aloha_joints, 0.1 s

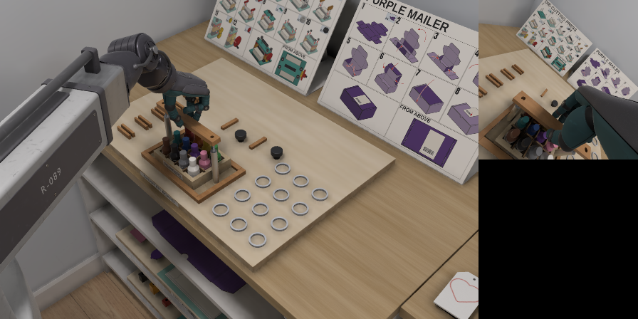R joints -48 86 61 -21 -55 37, 506 454 155, -1 -1 -100, 95 33 -1, 18, tips 16 30 124, 22 63 123, 4 64 123, -9 31 78, -19 32 71. Torso joints 696. Base. Camera 232 -449 868, 30 68 -67, 91 -42 -3
[-0.843, 1.499, 0.061, -0.363, -0.962, 0.637, 0.20, 0.016, 0.030, 0.124, 0.022, 0.063, 0.123, 0.004, 0.064, 0.123, -0.009, 0.031, 0.078, -0.019, 0.032, 0.071, 0.696, 0.000, 0.000, 0.000]

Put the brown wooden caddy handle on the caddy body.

[-0.841, 1.501, 0.068, -0.355, -0.990, 0.638, 0.04, 0.017, 0.037, 0.122, 0.021, 0.060, 0.123, 0.003, 0.062, 0.122, -0.009, 0.031, 0.078, -0.018, 0.032, 0.071, 0.696, 0.000, 0.000, 0.000]
